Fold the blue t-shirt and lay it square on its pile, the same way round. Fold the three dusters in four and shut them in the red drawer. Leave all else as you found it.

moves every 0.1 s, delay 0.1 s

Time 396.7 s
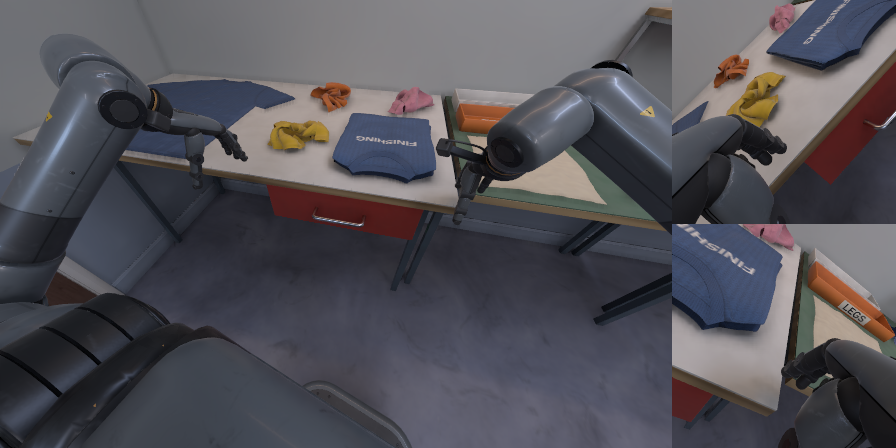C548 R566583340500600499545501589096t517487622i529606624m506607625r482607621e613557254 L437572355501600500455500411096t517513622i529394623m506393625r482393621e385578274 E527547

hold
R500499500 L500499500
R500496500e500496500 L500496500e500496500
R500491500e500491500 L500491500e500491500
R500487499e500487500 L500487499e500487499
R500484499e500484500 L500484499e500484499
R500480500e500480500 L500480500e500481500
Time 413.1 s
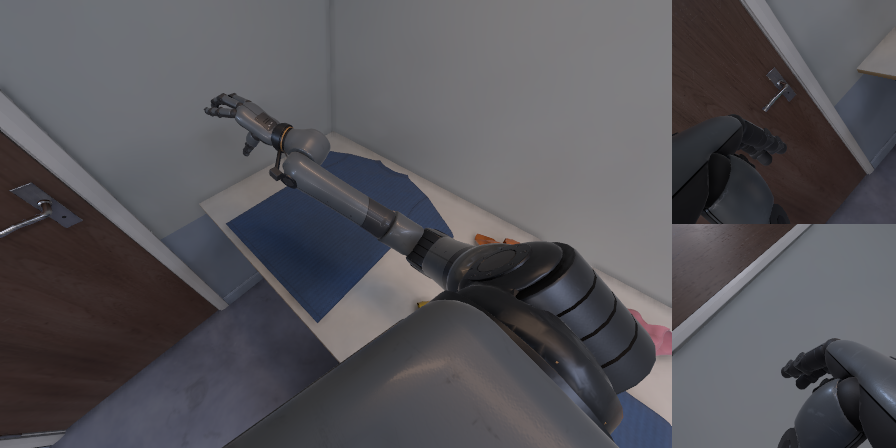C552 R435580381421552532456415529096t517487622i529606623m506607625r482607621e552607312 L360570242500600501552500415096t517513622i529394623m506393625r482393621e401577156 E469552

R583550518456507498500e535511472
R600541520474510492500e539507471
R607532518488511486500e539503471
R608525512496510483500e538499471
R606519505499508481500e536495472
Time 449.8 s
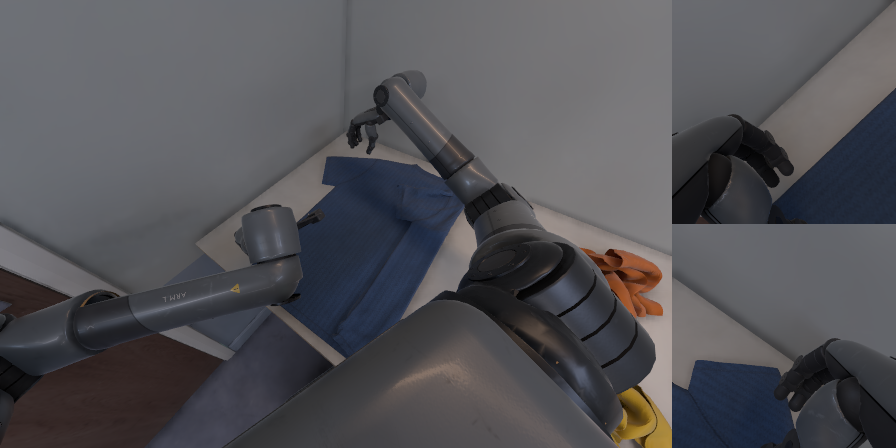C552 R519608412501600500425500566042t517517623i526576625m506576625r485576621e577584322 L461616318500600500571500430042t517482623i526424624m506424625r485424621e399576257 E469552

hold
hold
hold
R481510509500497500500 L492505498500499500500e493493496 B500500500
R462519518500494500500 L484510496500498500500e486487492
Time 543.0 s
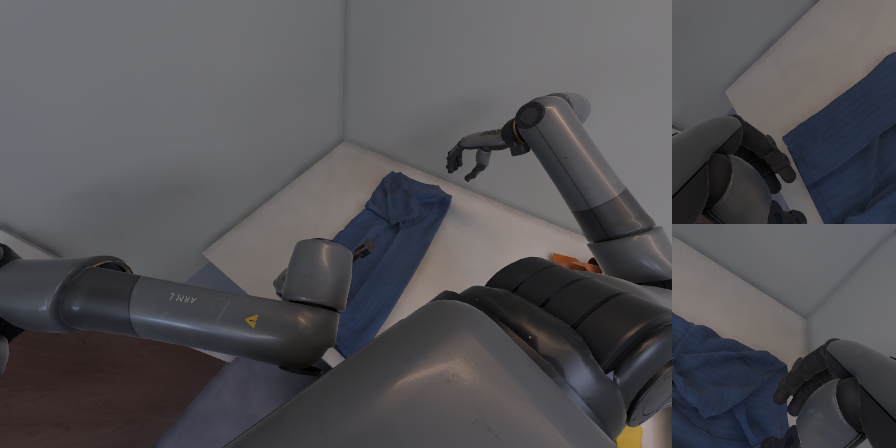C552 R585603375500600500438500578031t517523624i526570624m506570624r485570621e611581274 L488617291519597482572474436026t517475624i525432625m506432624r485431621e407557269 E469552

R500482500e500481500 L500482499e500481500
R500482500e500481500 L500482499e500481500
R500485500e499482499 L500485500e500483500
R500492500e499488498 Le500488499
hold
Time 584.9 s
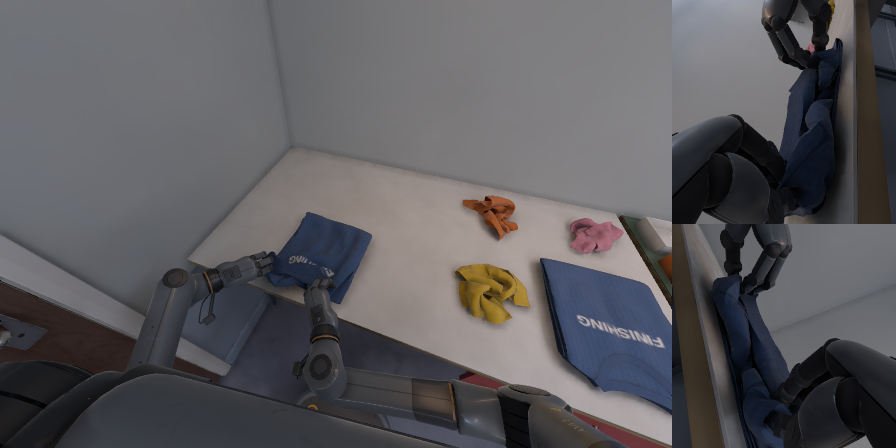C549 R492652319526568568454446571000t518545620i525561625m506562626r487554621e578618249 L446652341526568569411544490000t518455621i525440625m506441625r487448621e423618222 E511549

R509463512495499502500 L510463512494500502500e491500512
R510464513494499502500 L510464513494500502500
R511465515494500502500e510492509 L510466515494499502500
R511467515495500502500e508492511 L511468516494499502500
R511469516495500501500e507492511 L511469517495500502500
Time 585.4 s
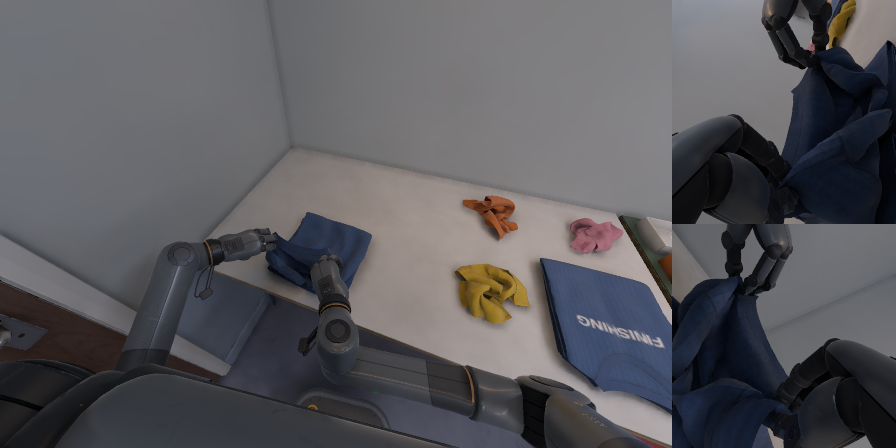C549 R496635325523575562455452575000t518545620i525561625m506562626r487554621e582615252 L451635347523575562409540485000t518455621i525440625m506441625r487448621e418619228 E511549

R511470517495500502500 L512470517495500501500
R512472518495500502500 L512472517494499501500
R513474519494500502500 L512474518494499502500
R513474520495500502500 L513475520495500502500e498498538
R513474521496500502500 L513475522496500502500
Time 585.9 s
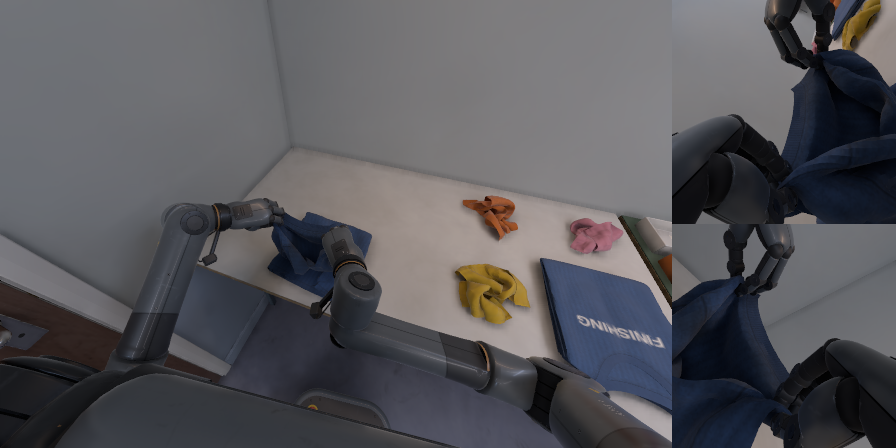C549 R503620335520582553456459580000t518545620i525561625m506561626r487554621e586611257 L457620357520582553408535481000t518455621i525440625m506441625r487448621e413618245 E511549

R514475523496500501500 L513475524496500501500
R515475526496500501500e505486518 L514475525496500501500
R515476528496500502500 L514476527496500502500
R515478528496500502500 L515478528496500502500
R515481529496500502500t504527485 L515480529496500501500
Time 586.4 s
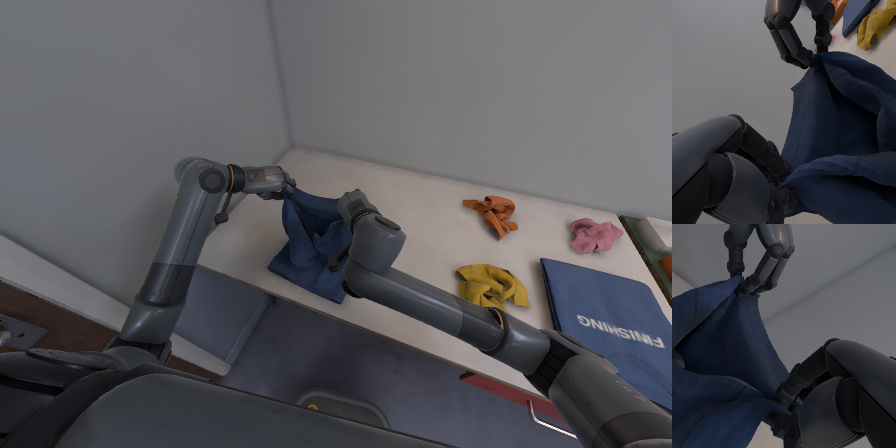C549 R510607348518587547457464583000t518545620i525561625m506561626r487554621e588605265 L465607370518587546407530479000t518455621i525440625m506441625r487448621e413614268 E511549

R515483529496500502500 L515483529496500501500
R515487529496500502500 L514487529496500501500e513485536
R515491530496500501500 L515491530496499501500
R516494532496500501500 L517495532497500502500
R517496534497500502500 L517497534497500502500
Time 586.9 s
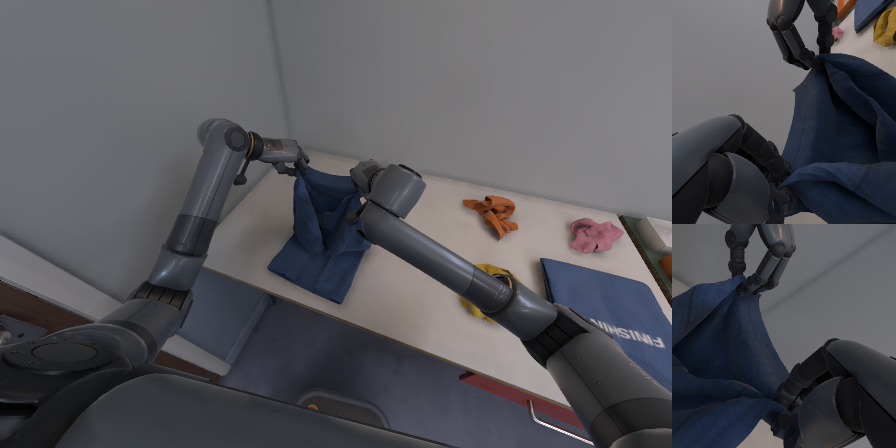C549 R518601364515591539458470586000t518545620i525561625m506561626r487554621e588598273 L473601386515591539407526476000t518455621i525440625m506441625r487448621e419606289 E511549

R517498536497501502500 L517498535497500501500
R516499535497500502500e498484514 L517498535497500501500
R513499528497500501500 L514498529497500501500
R510500518498500501500 L509499518498500501500
R501502501501500500500 L501502501501500499500
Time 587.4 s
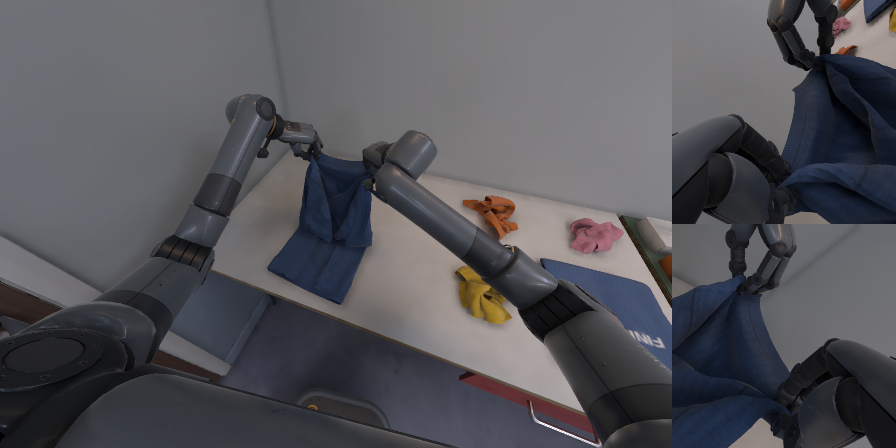C549 R526600381513594533459475588000t518545620i525561625m506561626r487554621e587590280 L480600403513594533406522475000t518455621i525440625m506441625r487448621e428594304 E511549

R493504485504500499500 L493505485504500498500
R487509471506500498500 L486509471506499498500
R483512463506500497500 L481512463507499498500
R482515461506500497500 L481516460506500498500
R482517462506500497500 L483517462506500498500e485527457
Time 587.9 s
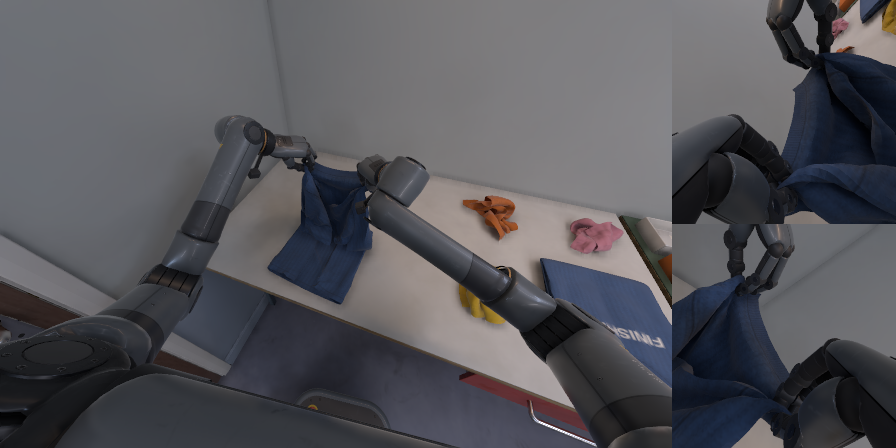C549 R520605368516589542458468585000t518545620i525561625m506561626r487554621e588598272 L474605390516590542407527476000t518455621i525440625m506441625r487448621e420605290 E511549

R484520466505500498500 L484519467506500498500e490524458
R486521471506500498500 L486521471506500498500
R487524473506500497500e500514481 L487524473506501498500
R487527474506500497500e500513481 L487527474506501498500
R488529475506500497500 L488529475506500497500
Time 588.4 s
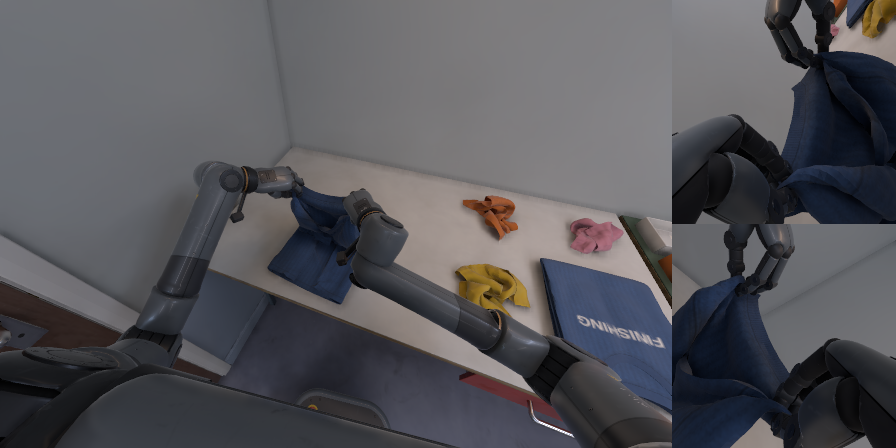C549 R513616353519584551456461581000t518545620i525561625m506561626r487554621e588606263 L468616375519584551408533480000t518455621i525440625m506441625r487448621e416614271 E511549

R489530476506500498500 L489529476506500497500
R490529478506500498500 L490529478506500498500
R491529481506500497500 L491529480506500498500
R492528483505500498500 L492528483504500498500
R493528485503501499500e497506489 L493527485503501499500
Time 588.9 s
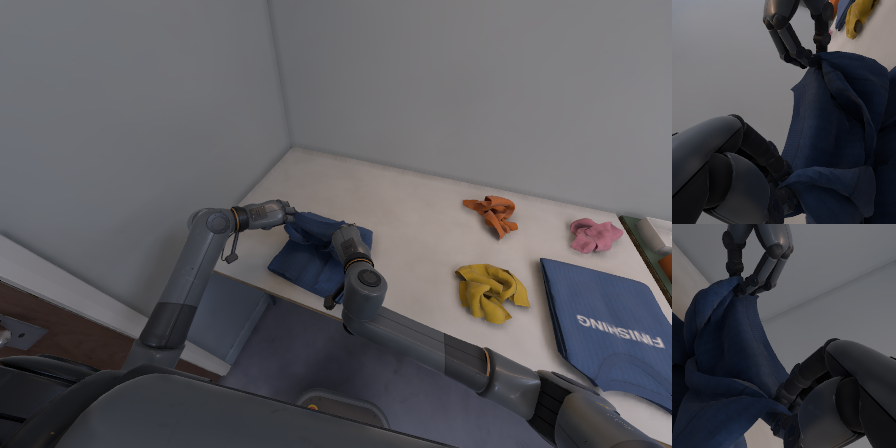C549 R507631342523576560454454576000t518545620i525561625m506561626r487554621e587613253 L462631363523576560410540484000t518455621i525440625m506441625r487448621e416619249 E511549

R493527486503501499500 L493527486502501500500
R494526487 L494527487502501500500
R495527488502500500500 L495527488503501499500
R495527489503500500500 L495526489503500499500
R496527490503500499500 L495526491503500499500
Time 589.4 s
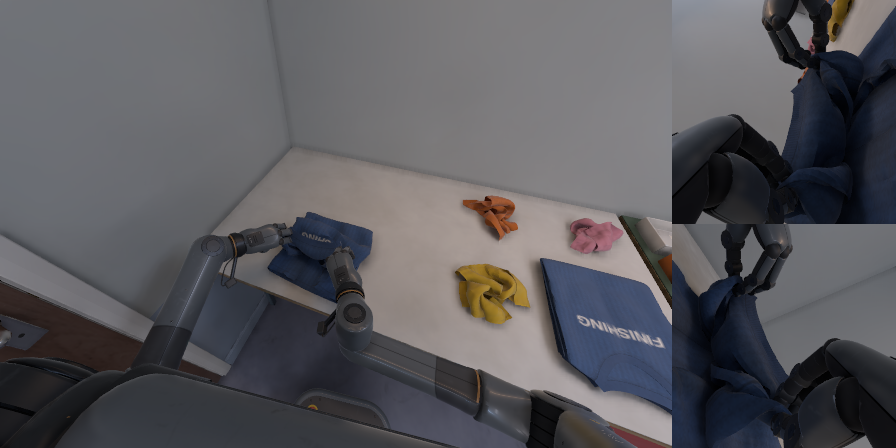C549 R504645334524573564455450574000t518545620i525561625m506562626r487554621e584616247 L459646356525573564410542487000t518455621i525440625m506441625r487448621e417620238 E511549

R496525492502500499500 L497524493
R498516496 L498516496501501500500
hold
R501501500500500500500 L500500500500500500500
hold
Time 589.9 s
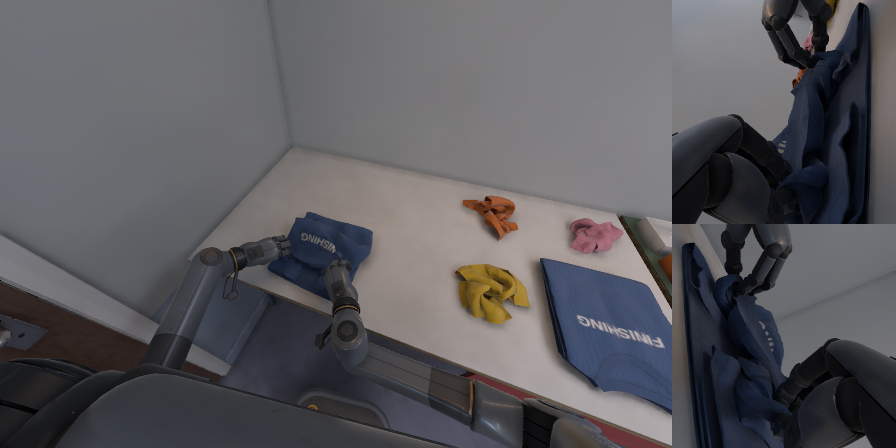C549 R503654332525571566454449573000t518545620i525561625m506562626r487554621e582618244 L458654354526571566410542489000t518455621i525440625m506441625r487448621e418620234 E511549

hold
hold
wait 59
R501485502499500501500e504497504 L501486502499500501500
R502470504497500501500e506496506 L502471504497500501500e496499506
R502464507495500501500e505496506 L503465507495499501500
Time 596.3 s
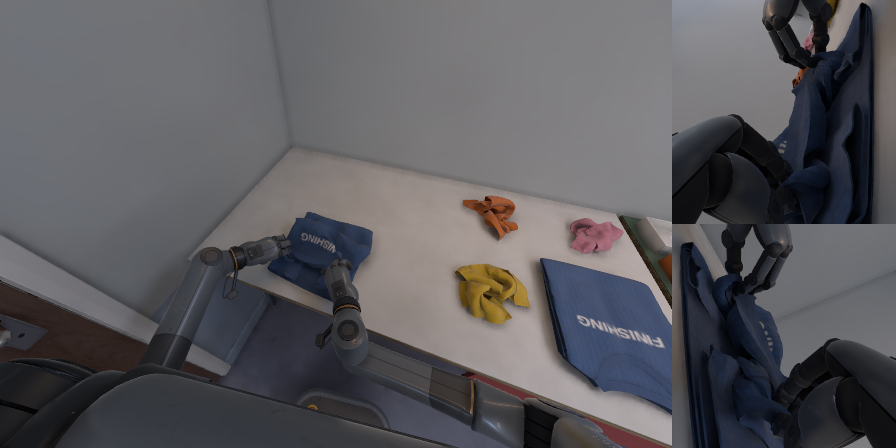C549 R503652332525571566455449573000t518545620i525561625m506562626r487554621e583618245 L458651354525572565410542489000t518455621i525440625m506441625r487448621e418620235 E511549

R503465508495500501500e504496507 L503465508495499502500
R504466510496500502500e504495509 L504466510496500502500
R505467511496500502500 L505467511496500501500
R506467512496500501500 L506468512495499501500
R506467513496499501500 L506468513495499501500
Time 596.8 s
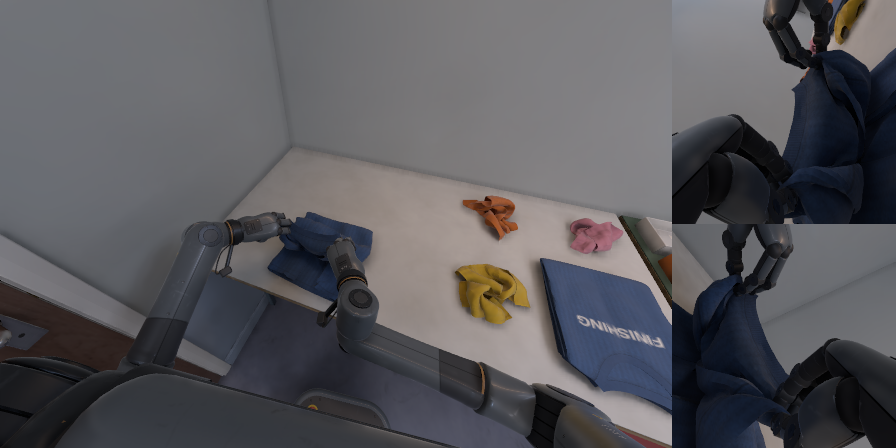C549 R505633337522577559456454577000t518545620i525561625m506562626r487554621e585615249 L460633359523577559409539485000t518455621i525440625m506441625r487448621e414619243 E511549

R506467514496499501500 L506468514496499501500
R506468514496500501500e501491519 L506469514496500502500e498496531
R507468516496500502500 L507468516496500502500
R509468519496500502500 L508468518496500501500
R510468521496500502500 L510468521496500501500
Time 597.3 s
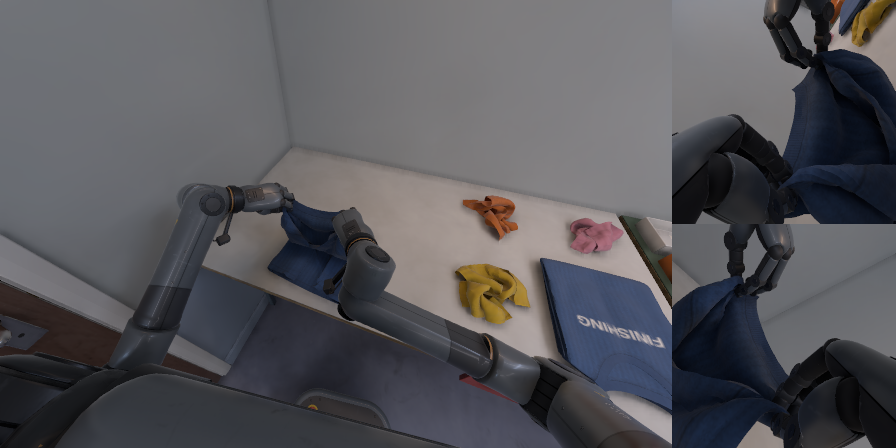C549 R508616344520582553456459580000t518545620i525561625m506561626r487554621e586611258 L463616366520583553408535481000t518455621i525440625m506441625r487448621e412616259 E511549

R511467523496500502500 L511467523496500502500
R512467526495501502500 L512467525496500502500
R513468528495501502500 L513468527496500501500
R514471529496500501500 L513471528496500501500e512479542
R515473529496500501500 L514473529496500501500e514478540
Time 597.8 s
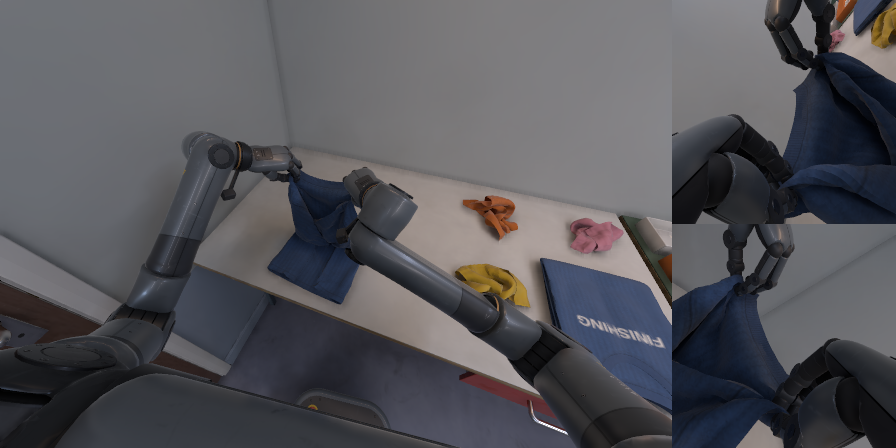C549 R514599357517587545458465584000t518545620i525561625m506561626r487554621e584603270 L469599379518587546407530478000t518455621i525440625m506441625r487448621e413607282 E511549

R514476529496500502500 L515477528496500502500e514476537
R514480528497500502500 L514480528496500502500e515476533
R513484528497500502500 L513483527497500501500
R513486528497500501500 L513486527498500501500
R513487528498500501500 L513487528498500501500
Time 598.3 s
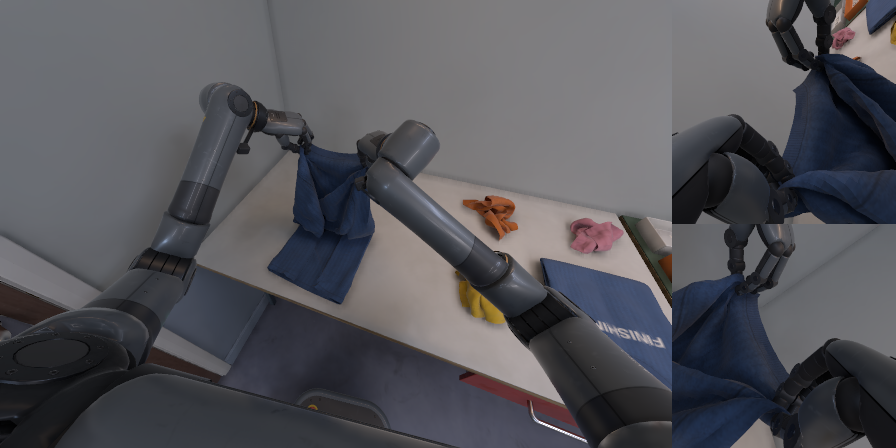C549 R522587375515591538459471586000t518545620i525561625m506561626r487554621e582592282 L477586396515591538406525476000t518455621i525440625m506441625r487448621e423592304 E511549

R514488528498500501500 L514488528498500501500
R514490528498500501500 L515490528498500500500
R514491528498500502500e498481512 L515491528498500500500
R514494529498500502500 L515493529498500501500
R514495527498500501500 L514495528498500501500
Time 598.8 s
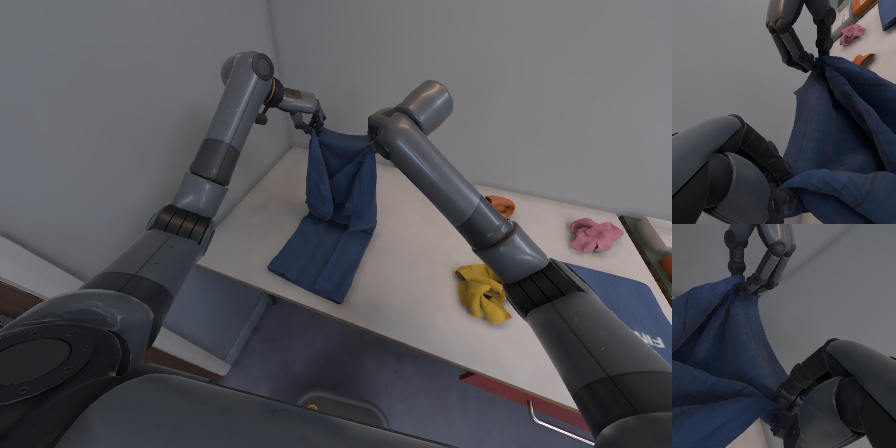C549 R528582388513593534459474587000t518545620i525561625m506561626r487554621e581584287 L483582410514593534406523475000t518455621i525440625m506441625r487448621e431580314 E511549

R508498517 L510498517
L503499505500499500500
hold
R499498498
hold
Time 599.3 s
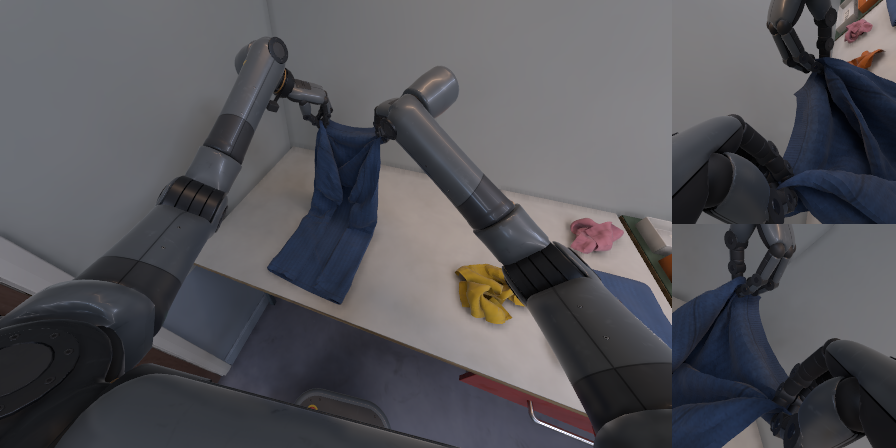C549 R532581396512594532459475588000t518545620i525561625m506561626r487554621e579579290 L487581417512594532406521474000t518455621i525440625m506441625r487448621e438571318 E511549

R501500500
hold
hold
hold
hold
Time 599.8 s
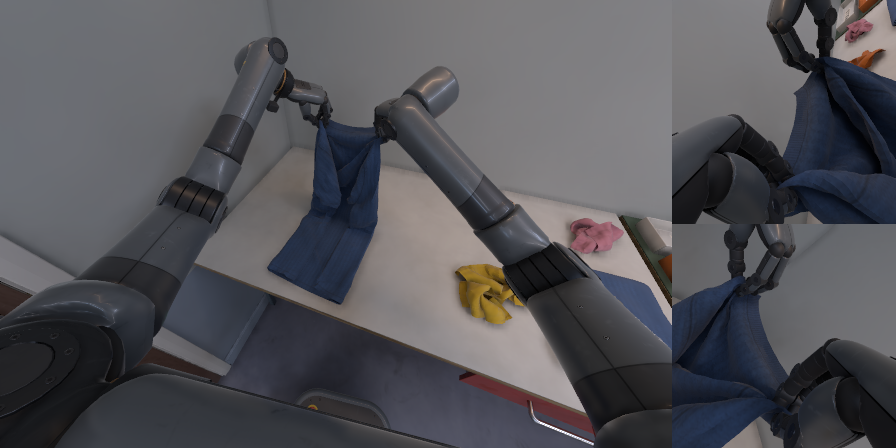C549 R532581396512594532459475588000t518545620i525561625m506561626r487554621e579579290 L487581417513594532406521474000t518455621i525440625m506441625r487448621e438571318 E511549

hold
hold
hold
hold
hold
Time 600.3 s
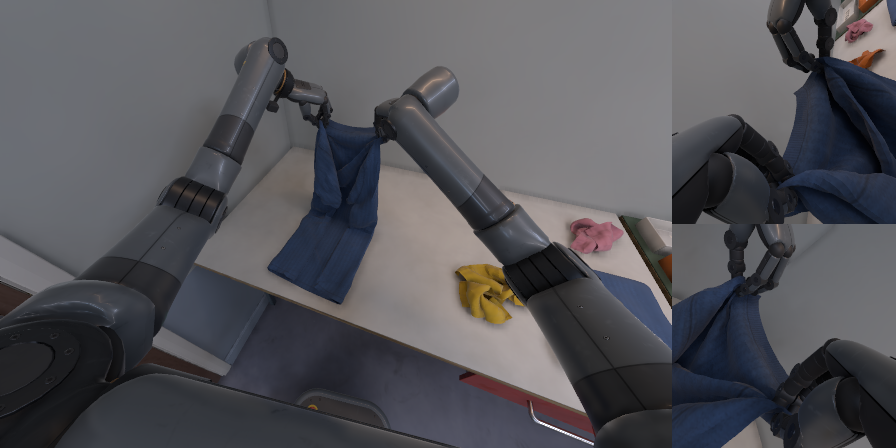C549 R532581396512594532459475588000t518545620i525561625m506561626r487554621e579579290 L487581417513594532406521474000t518455621i525440625m506441625r487448621e438571318 E511549

hold
hold
hold
hold
hold
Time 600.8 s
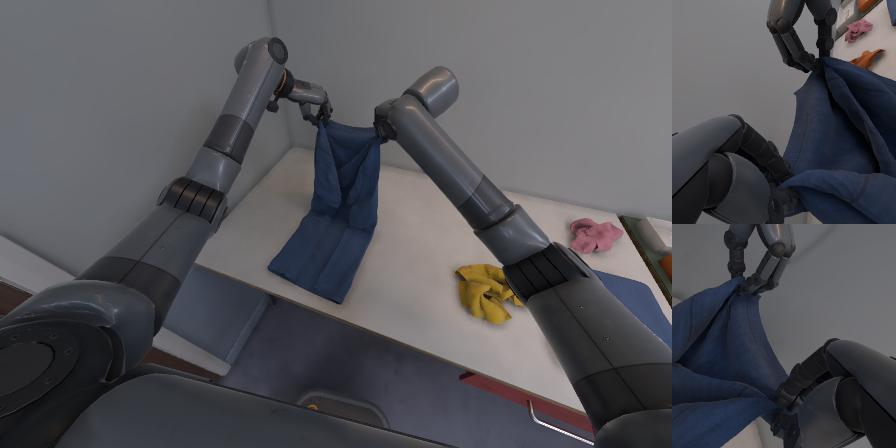C549 R532581396512594532459475588000t518545620i525561625m506561626r487554621e579579290 L487581417513594532406521474000t518455621i525440625m506441625r487448621e438571318 E511549

hold
hold
hold
hold
hold
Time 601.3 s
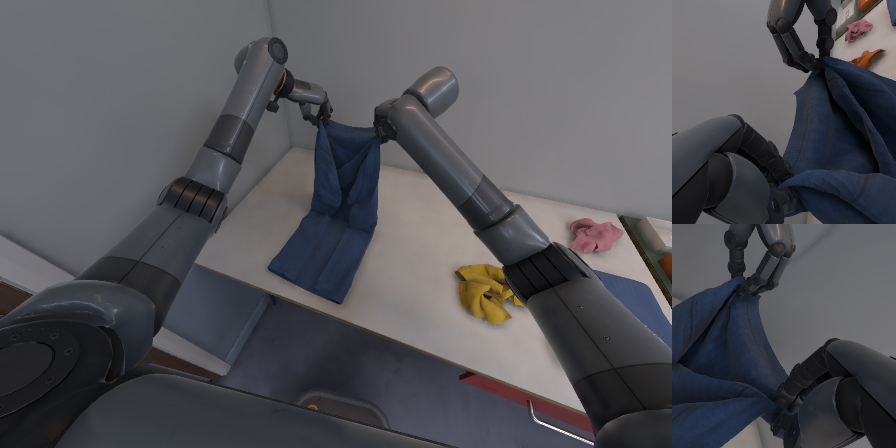C549 R532581396512594532459475588000t518545620i525561625m506561626r487554621e579579290 L487581417513594532406521474000t518455621i525440625m506441625r487448621e438571318 E511549

R504509507 L504509507
R507518513 L507518512
R506521512 L507521511
R503518506 L503518506
R497515494501500500500 L497514494501500500500
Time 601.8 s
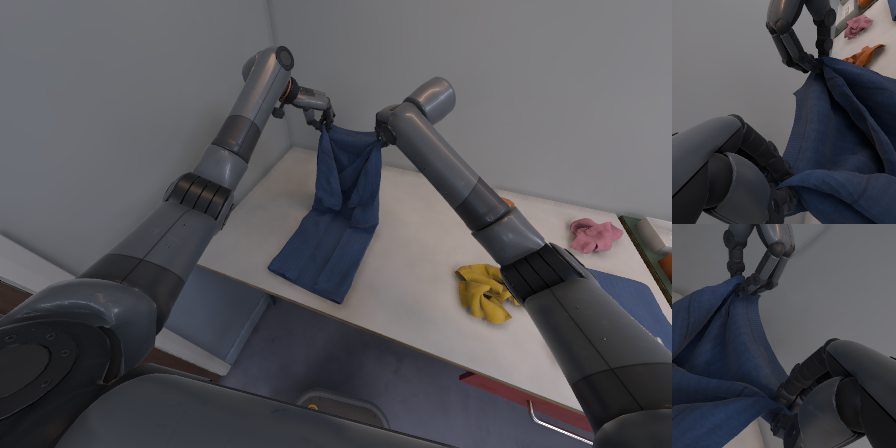C549 R534588400512594532459475588000t518545620i525561625m506561626r487554621e578581290 L489588421512594532406521474000t518455621i525440625m506441625r487448621e442570319 E511549

R492512482503500499500 L491511483503500499500
R486510470504500498500 L485510471504500499500
R483509463504500498500 L481509463504500499500
R482510460503500499500 L480510460504500499500
R483511461503500499500 L481511461503500498500
